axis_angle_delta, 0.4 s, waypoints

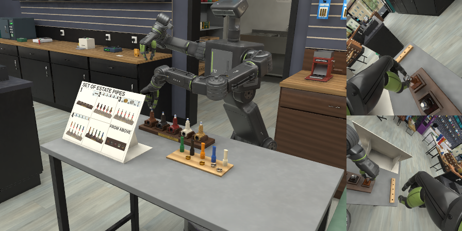R 382 -278 352, 0 0 -100, 100 0 0, 6, tips 15 32 124, 15 62 125, 7 44 74, -10 40 66, -21 39 59. L 451 -134 129, -1 -2 -100, -16 99 -2, 7, tips 15 -31 124, 15 -62 126, 7 -44 65, -10 -42 58, -21 -41 52. Base. Camera 1250 1250 642, -53 -78 -34, -83 56 1

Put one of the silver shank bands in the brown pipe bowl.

right position: 0.0 0.0 0.0; gripper: 0.6; thumb: 0.0 0.0 0.0; index: 0.0 0.0 0.0; middle: 0.0 0.0 0.0; ring: 0.0 0.0 0.0; little: 0.0 0.0 0.0
left position: -0.2 0.0 -1.4; rotation: 0.65 0.01 -0.76 0.1; gripper: 0.0; thumb: 0.2 -0.7 -0.1; index: 0.1 0.9 -0.2; middle: 0.0 0.0 0.0; ring: 0.0 0.1 0.0; little: 0.0 0.0 0.0
base: 0.0 0.0 0.0
